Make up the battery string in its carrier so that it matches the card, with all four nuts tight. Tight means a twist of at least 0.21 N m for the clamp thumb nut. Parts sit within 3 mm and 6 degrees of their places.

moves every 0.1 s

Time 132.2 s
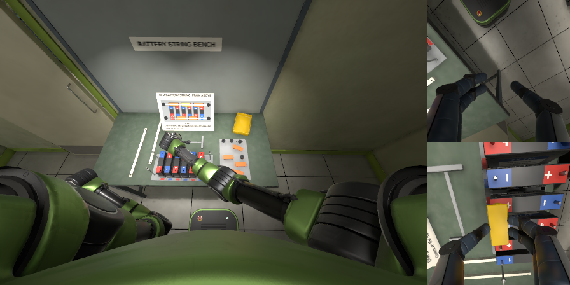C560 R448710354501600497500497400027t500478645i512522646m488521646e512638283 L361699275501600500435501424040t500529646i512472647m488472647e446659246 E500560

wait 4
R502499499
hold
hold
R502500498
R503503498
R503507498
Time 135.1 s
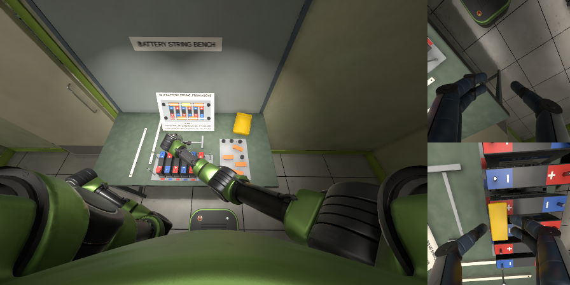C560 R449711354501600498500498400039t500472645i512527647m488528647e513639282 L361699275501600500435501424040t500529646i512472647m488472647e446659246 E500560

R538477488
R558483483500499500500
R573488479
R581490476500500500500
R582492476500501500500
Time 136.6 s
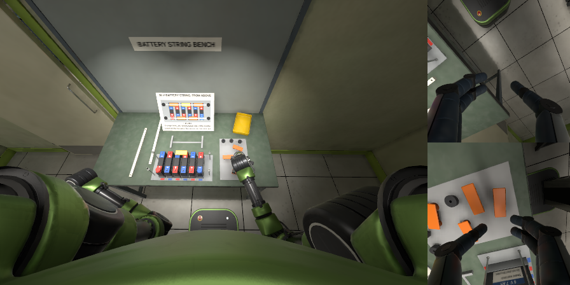C560 R539722329499600499478499402039t500472645i512528647m488528647e561658230 L361699276500600500435501424040t500529646i512472647m488472647e445659246 E500560

R516528492
R506520497
R502513500
R500506500
hold
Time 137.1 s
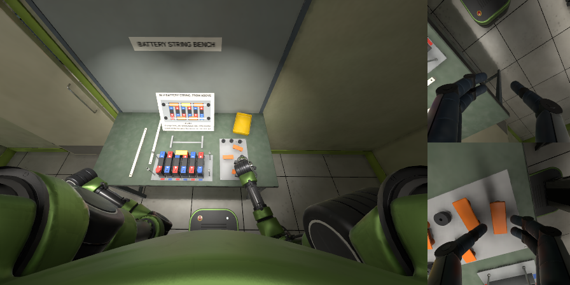C560 R543731327500600500475500403039t500472645i512528647m488528647e561657228 L361699276500600500435501424040t500529646i512472647m488472647e446659246 E500560

hold
hold
hold
hold
R500500500
hold
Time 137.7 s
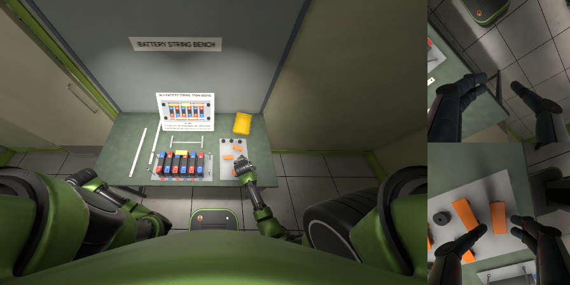C560 R543731327500600500475500403039t500472645i512528647m488528647e561657229 L361699276500600500435501424040t500529646i512472647m488472647e446659246 E500560

hold
hold
R500509499
R499518499
R499523499
R500521499t500503500i500496500m500495500
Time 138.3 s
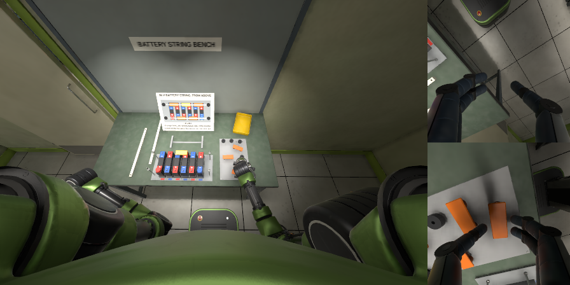C560 R542736327500600500475500403039t500472645i512528647m488528647e561658230 L361699276500600500435501424040t500529646i512472647m488472647e445659246 E500560

R500514500t500504500i500495500
R501507500t500504500i500495500m500495500
Rt500504501i500495500m500495500
R501499499t500504501i500495500m500495500
Rt500501500i500499500m500499500
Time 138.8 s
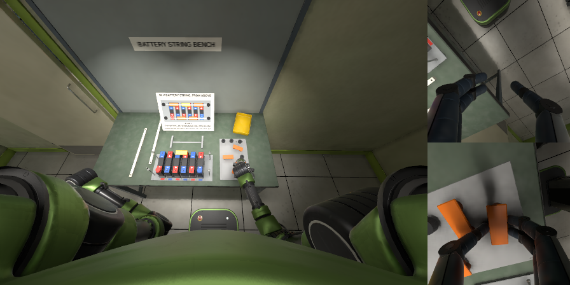C560 R542740328500600500475500403030t500476646i512522647m488522647e560658231 L361699276500600500435501424040t500529646i512472647m488472647e446659246 E500560

R501498499t500506497i500495498m500495498
R501493499t500513495i500491497m500490497
R500487499t500516494i500488496m500487496
R500477499
R500471499t500515495i500487496m500487496
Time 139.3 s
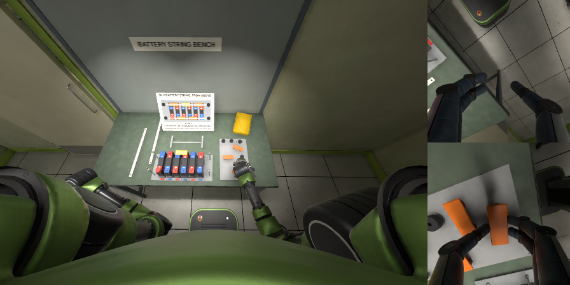C560 R542735327500600500475500403027t500478645i512522647m488521647e561658230 L361699276500600500435501424040t500529646i512472647m488472647e445659246 E500560

R501476499
hold
hold
hold
R493492502500498500500
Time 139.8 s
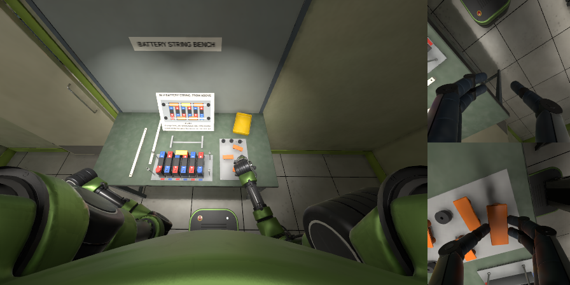C560 R543730327500600500475500403027t500478645i512521647m488521647e561657229 L361699276500600500435501424040t500529646i512472647m488472647e445659246 E500560

R484483506500496500500
R468473514500494500500
R454468520500492500500
R442463525499491501500
R436461525499490501500
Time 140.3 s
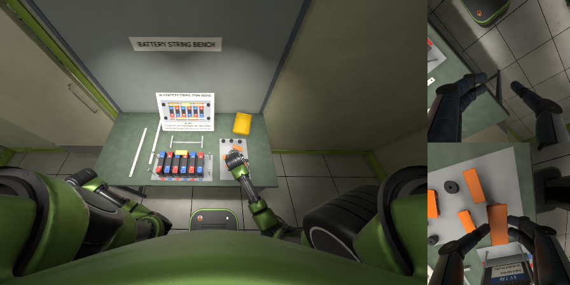C560 R527718334500600500485500401027t500478645i512521647m488521647e559659238 L361699276500600500435501424040t500529646i512472647m488472647e445659246 E500560

R433460523499491501500
R432461520499492500500
R431464521499494501500
R430470523499495501500
R430483525499496501500
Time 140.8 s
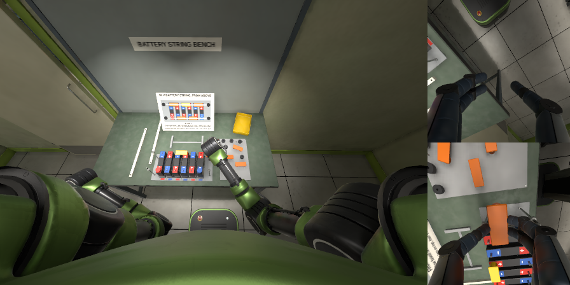C560 R497702345500600498496498400027t500478645i512521647m488521647e546657259 L361699276500600500435501424040t500529646i512472647m488472647e446659246 E500560

R432496525
R445510520
R462518514
R481521507
R494519502
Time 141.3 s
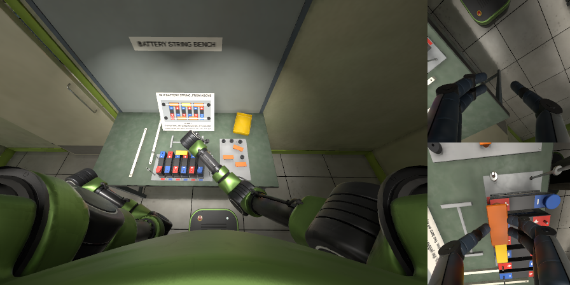C560 R474706353500600497498497400027t500478645i512521647m488521647e532651273 L361699275501600500435501424040t500529646i512472647m488472647e446659245 E500560

R500514499
R502509498
hold
hold
hold
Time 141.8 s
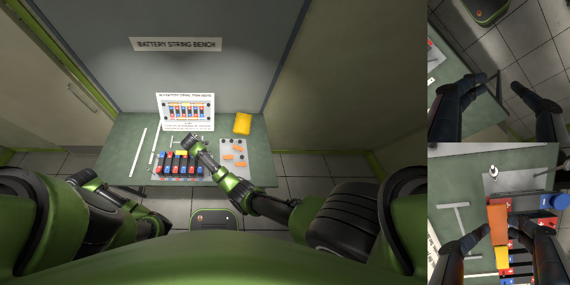C560 R474710354500600498498498400027t500478645i512521647m488521647e531651273 L361699275500600500435501424040t500529646i512472647m488472647e446659246 E500560

R501500499
hold
R502500499
R502505499500499500500
R502510499
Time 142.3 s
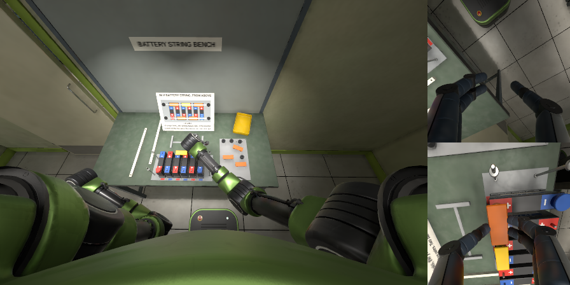C560 R474712354500600498499498400027t500478645i512521647m488521647e531651273 L361699275500600500435501424040t500529646i512472647m488472647e446659246 E500560

R501514499
R501514500
R501510499
hold
hold
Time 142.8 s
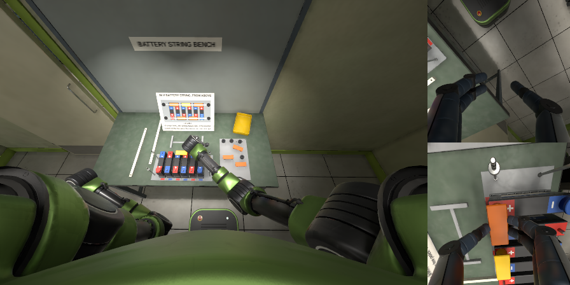C560 R474716354500600498499498400027t500478645i512521647m488521647e531651273 L361699275500600500435501424040t500529646i512472647m488472647e446659246 E500560

Rt500511497i500490497m500490497
Rt500504499i500497499m500496499
Rt500499500i500501500m500501500
Rt500498500i500502500m500502500
Rt500497500i500503500m500503500
Rt500497500i500504500m500504500
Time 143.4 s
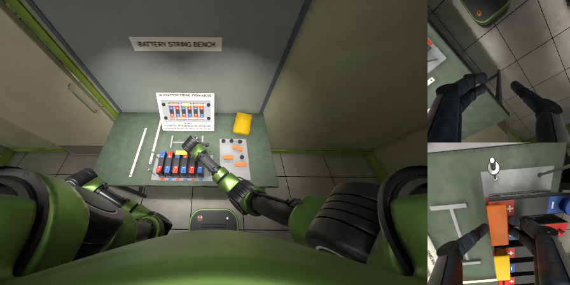C560 R474716354500600498499498400033t500474645i512524647m488524647e531651273 L361699275501600500435501424040t500529646i512472647m488472647e446659246 E500560

Ri500503500m500503500
Ri500503500m500503500
R501497499 L501499501
R501489499i500501500 L503496510500504500500
R503480499t500499501m500501500 L505493523500510500500
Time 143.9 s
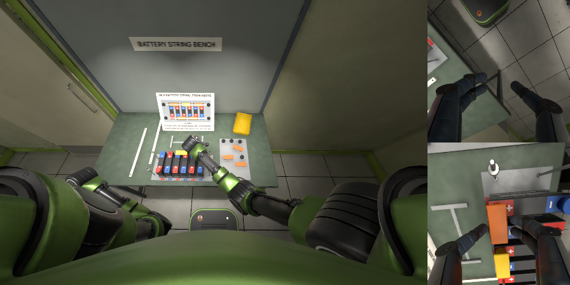C560 R474714354500600498499498400038t500472645i512528647m488527647e531651273 L362698278501600500433501426040t500529646i512472647m488472647e446659246 E500560

R511473498500501500500 L511494543500519500500
R523471496500502500500 L518497560500526500500
R542473492500504500500t500499500 L528500570500530500500
R559478489500505500500 L537500572501531500500
R572484487500507500500 L546500569501532500500
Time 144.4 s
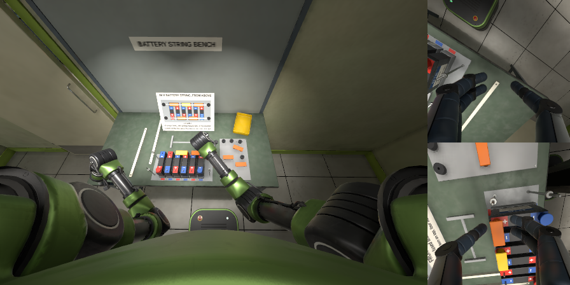C560 R490703351499600498494498400040t500471646i512527647m488528647e540655267 L372698305500600499409500459040t500529646i512472647m488472647e444659248 E500560

R577489486500509500500 L554500564501532500500
R579493487500511499500 L560501558501532500500
R579495490500512499500 L565502554501531499500
R579496496500514499500 L569502548501531499500
R579496501500515499500 L573502543501531499500
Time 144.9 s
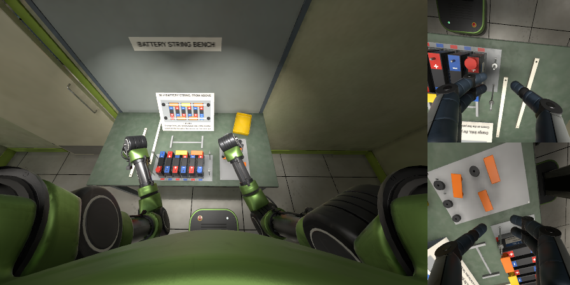C560 R521700347499600498478498402040t500471646i512528647m488528647e553659253 L396698329500600499400500502040t500529646i512472647m488472647e444659250 E500560

R579496505500516499500 L576502537501531499500
R579496506500517499500 L578502531501531499500
R579497505500518499500 L581502525501531499500
R580496503501518499500 L583501519501531499500
R580496499501519499500 L584501512501531499500
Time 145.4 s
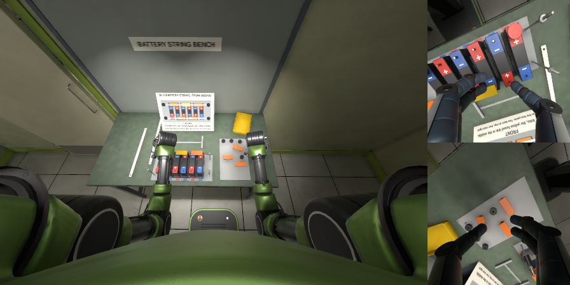C560 R560698349498600499451498413040t500471646i512527647m488528647e556659249 L435699343499600499415499552040t500529646i512472647m488472647e446659249 E500560

R579496494501519499500 L584501507500531499500
R578497488500519499500 L584502502500531499500
R577497483500518498500 L585502499500532499500
R576497477500519498500 L585502499500531498500
R574498472500519498500 L585502501500530498500
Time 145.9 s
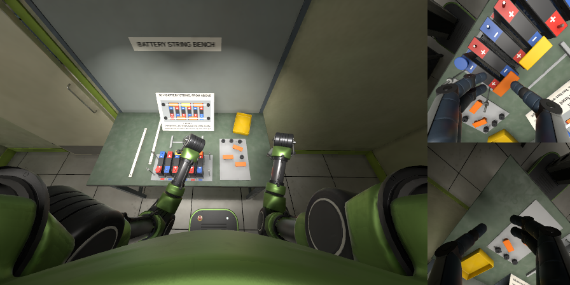C560 R594697342498600500428499431040t500471646i512527647m488528647e557659249 L473700345499600500449500586040t500529646i512472647m488472647e448659251 E500560

R571499465500519499500 L583503507500528499500
R567500460500518499500 L582507511500526499500
R561501455500517499500 L577518515500522499500
R553503453500516499500 L571530517500519498500
R539504460500513499500 L567541518500517498500
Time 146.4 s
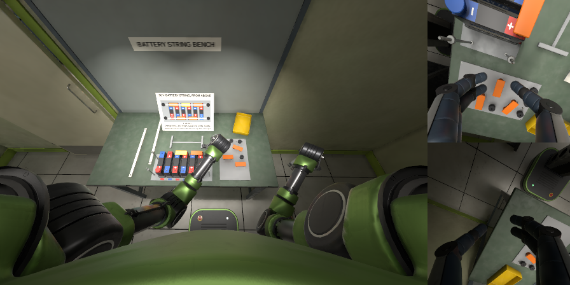C560 R622698323498600501412499452040t500471646i512527647m488528647e557659247 L508708350498600499483500599040t500529646i512472647m488472647e458656263 E500560

R526505470499509498500 L563546518500515499500
R513503483499505498500 L552547515501512499500
L539544511501509499500
R500500498 L522535506
L509525502
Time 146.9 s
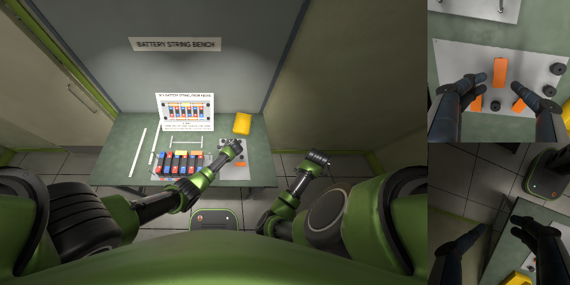C560 R627699317500600500409500458040t500471646i512527647m488528647e555659245 L527727356498600499498501600040t500529646i512472647m488472647e472650275 E500560

R498499499500500500500 L501516500
L498509499500501499500
L498504500
hold
hold
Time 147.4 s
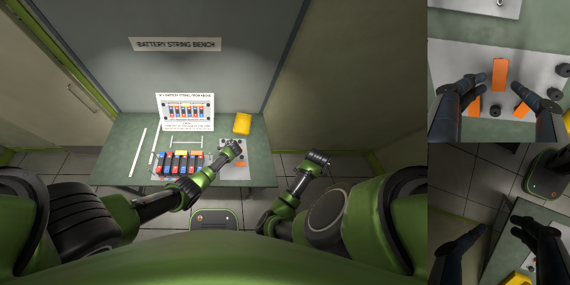C560 R627699318500600500409500458040t500471646i512528647m488528647e556659245 L527731356499600499499501600040t500529646i512472647m488472647e473649277 E500560

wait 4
L499498499
R498499499
hold
L498499499
hold
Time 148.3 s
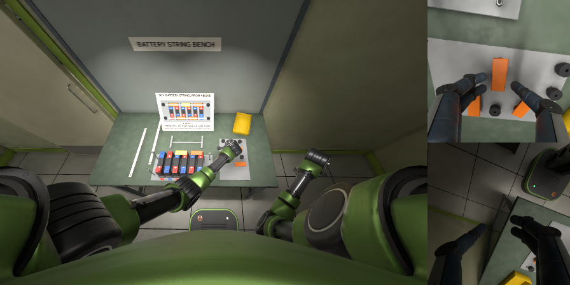C560 R626699318500600500409500458040t500471646i512528647m488528647e556659245 L527731356499600499499501600040t500529646i512472647m488472647e473649277 E500560

hold
hold
L499509499501499499500
L499518499
L499523500
L499521500t500495500i500505500m500505500
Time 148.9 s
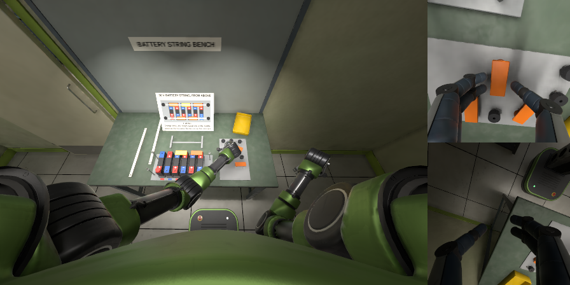C560 R626699318500600500409500458040t500471646i512528647m488528647e556659245 L527736356500600500498500600040t500529646i512472647m488472647e474648278 E500560

L499514499t500494500m500506500
L499507499t500494500i500505500m500506500
Lt500494500i500505500m500506500
Lt500499500i500505500m500501500
L498498498t500496498i500503499m500504498
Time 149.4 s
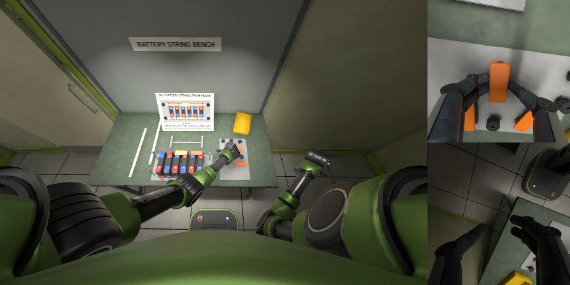C560 R626699318500600500409500458040t500471646i512527647m488528647e556659245 L527739357500600500498500600029t500523646i512477647m488477648e475647280 E500560

L498497499t500489496i500507497m500509497
R499499499 L499493499t500483494i500511496m500513496
L500487500t500483494i500512496m500513496
L500476499
L499470498m500514495
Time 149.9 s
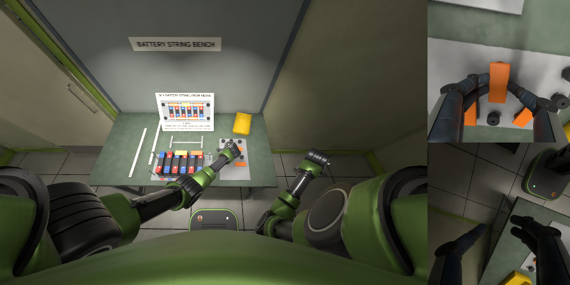C560 R626699317500600500409500458040t500471646i512527647m488528647e556659245 L527737356500600500498500600027t500522645i512478646m488478647e474648278 E500560

L499476498
L499487499
hold
hold
hold
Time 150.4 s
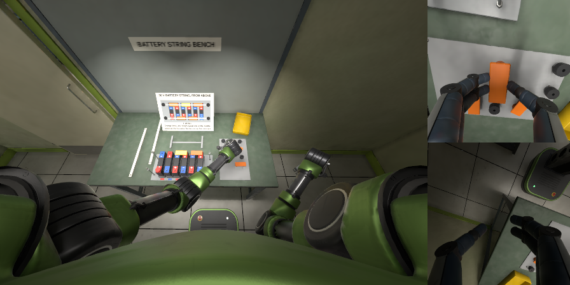C560 R626699317500600500409500458040t500471646i512527647m488528647e556659245 L527729356500600500498500600026t500522645i512478646m488478647e472650276 E500560

L494491496500501500500
L487481493
L476467487500503500500
L467456482500504500500
L459447478499505500500
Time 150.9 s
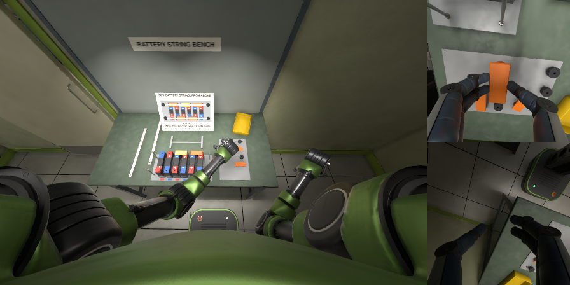C560 R626699317500600500409499458040t500471646i512527647m488528647e555659245 L520720353500600500501500600026t500522645i512478646m488478647e464654269 E500560

L455446476499505500500
L452456475499505500500
L448470475499504500500
L440485474499503500500
L432494472499502501500
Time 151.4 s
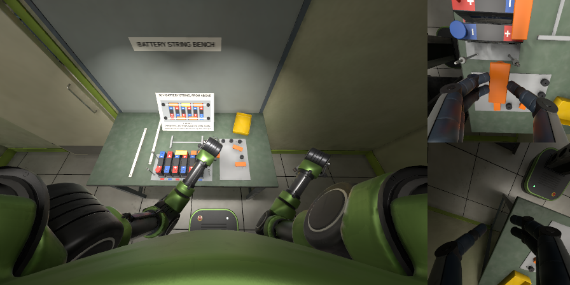C560 R626699318500600500409499458040t500471646i512527647m488528647e556659245 L501703344501600500508500600026t500522645i512478646m488478647e450659253 E500560

L428499469
L428499467499499501500
L432500466499497500500
L438501467499495500500
L453509474499495501500
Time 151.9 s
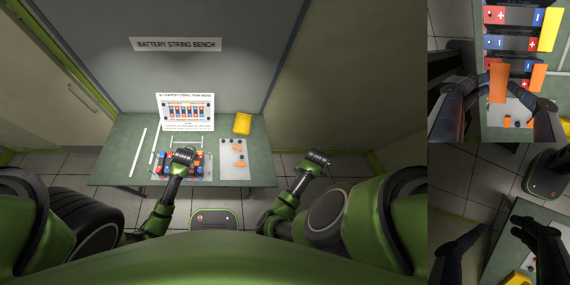C560 R627699318500600500409500458040t500471646i512527647m488528647e556659246 L468702329501600498506502600026t500522645i512478646m488478647e441658230 E500560

L468516482500496501500
L484520490
L493518495
L498513498
L499508500
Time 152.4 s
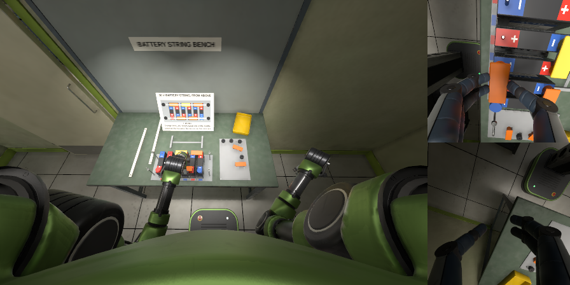C560 R627699318500600500409500458040t500471646i512527647m488528647e556659246 L459709324500600498503502600026t500522645i512478646m488478647e441656223 E500560

hold
L500501499
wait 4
L500500499
hold
hold
hold
L500504499
